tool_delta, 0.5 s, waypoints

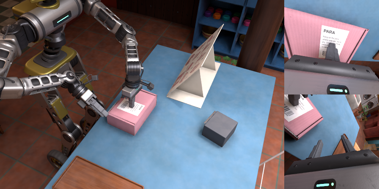R -151 860 754, 71 61 -36, 31 -73 -61, 60. L -37 936 878, -4 99 -10, -48 -11 -87, 0. Base. Camera 1023, 1 70 71, 100 -1 0

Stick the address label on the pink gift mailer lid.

R478516517506483521500 L461500495500499500500 B500500500
